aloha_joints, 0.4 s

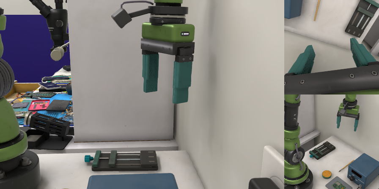R joints 45 4 -5 111 -21 78 -59, 218 -256 199, 0 3 -100, 25 97 3, 80. Camera -242 -609 332, 73 65 -24, 66 -75 0
[0.790, 0.070, -0.089, 1.940, -0.361, 1.366, -1.024, 0.85]

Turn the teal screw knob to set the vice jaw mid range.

[0.738, -0.009, -0.084, 2.168, -0.249, 1.305, -0.302, 0.15]
